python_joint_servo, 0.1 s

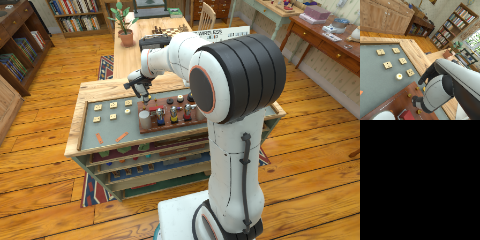R joints -13 14 107 12 27 -37, 655 185 95, 1 -2 -100, 89 45 0, 24, tips 21 35 176, 22 99 178, 9 61 105, -14 58 93, -31 55 85. Torso joints 461. Base. Camera 16 140 673, 62 -14 -77, -23 -97 0
arm.servo_j([-0.222, 0.243, 1.872, 0.216, 0.476, -0.638])
arm.gripper.move(0.024)
arm.move_thumb(0.021, 0.035, 0.176)
arm.move_index(0.022, 0.099, 0.178)
arm.move_middle(0.009, 0.061, 0.105)
arm.move_ring(-0.014, 0.058, 0.093)
arm.move_little(-0.031, 0.055, 0.085)
torso.move(0.461)
base.move(0.000, 0.000, 0.000)

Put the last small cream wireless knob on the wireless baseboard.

arm.servo_j([-0.283, 0.300, 1.817, 0.313, 0.498, -0.770])
arm.gripper.move(0.023)
arm.move_thumb(0.022, 0.035, 0.177)
arm.move_index(0.022, 0.098, 0.178)
arm.move_middle(0.008, 0.062, 0.105)
arm.move_little(-0.030, 0.055, 0.085)
